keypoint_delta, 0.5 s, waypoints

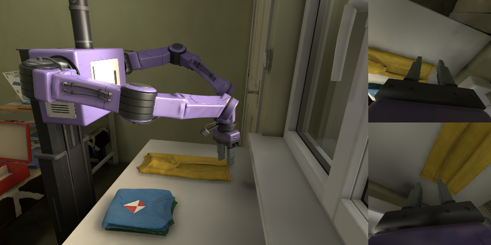R 162 416 766, 7 100 2, -54 2 84, 40. L 174 397 974, -3 98 -19, 100 2 -5, 40. Base. Camera 1258, 0 33 94, 100 -1 0

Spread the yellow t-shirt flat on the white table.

R507511477518500556472496501 L509524434500499498501501507 B500500500
